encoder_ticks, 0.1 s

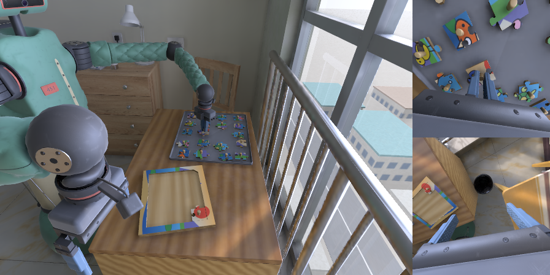R joints 107 63 -95 80 -84 101 -162, 828 -595 324, 0 0 -100, 0 -100 0, 110. L joints 86 48 -97 103 -95 81 -62, 779 237 38, 0 0 -100, 89 -45 0, 10. Torso joints 561. Base. Camera 1053 -779 702, -21 80 -56, 96 26 2
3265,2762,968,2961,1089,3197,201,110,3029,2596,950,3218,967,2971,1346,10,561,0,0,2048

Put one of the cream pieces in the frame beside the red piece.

3264,2763,968,2960,1089,3196,200,110,3043,2566,961,3210,982,2993,1310,0,561,0,0,2048
